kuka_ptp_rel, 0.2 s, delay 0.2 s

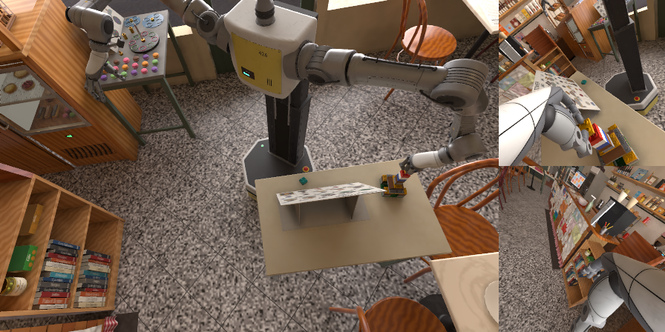R joints 56 112 -48 112 -82 57 -157, 503 -438 555, 0 0 -100, 100 0 0, 104, tips 9 -10 133, 25 112 135, 6 113 135, -11 113 131. L joints -18 108 -95 89 36 65 -11, 19 684 212, 0 0 -100, -53 85 0, 6, tips 17 -36 123, 18 -66 124, 7 -49 67, -11 -47 60. Torso joints 862. Base. Camera 750 503 1268, -32 -34 -88, -57 81 -11

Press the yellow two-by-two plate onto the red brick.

L: PTP_REL {A1 0.10, A2 -0.76, A3 0.15, A4 -0.49, A5 0.04, A6 -0.36, A7 0.04}
L: GRIP(0.0)
L: SET_thumb({thumb_x 0.0, thumb_y 1.0, thumb_z -0.1})
L: SET_index({index_x 0.0, index_y -1.0, index_z 0.0})
